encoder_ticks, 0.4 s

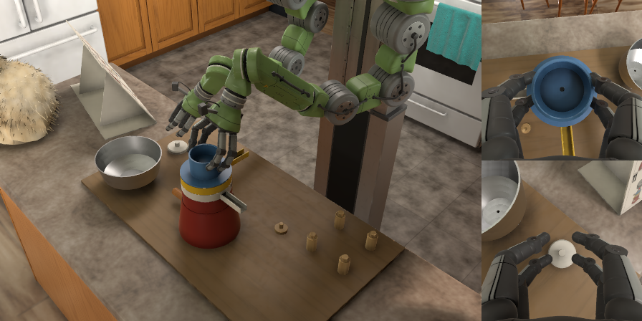R joints -2 -43 68 89 119 106 -80, 465 -302 105, 41 -45 -80, -74 -67 0, 30, tips 19 -23 147, 18 22 147, -18 23 147, -18 -23 147. L joints -20 0 73 58 131 122 -123, 615 33 249, 53 -7 -84, -14 -99 0, 69, tips 19 43 146, 18 -41 146, -18 -42 146, -18 43 146. Torso joints 801. Base. Camera 1249 840 1057, -53 -57 -63, -72 69 -1
2029,1553,2822,3063,3402,3257,1140,30,19,-23,147,18,22,147,-18,23,147,-18,-23,147,1819,2044,2876,2708,3539,3437,651,69,19,43,146,18,-41,146,-18,-42,146,-18,43,146,801,0,0,2048

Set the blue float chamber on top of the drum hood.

2029,1554,2822,3062,3402,3257,1140,30,19,-24,147,18,23,147,-18,23,147,-18,-22,147,1820,2047,2869,2708,3544,3429,655,54,18,35,145,18,-29,145,-18,-28,145,-18,28,145,801,0,0,2048
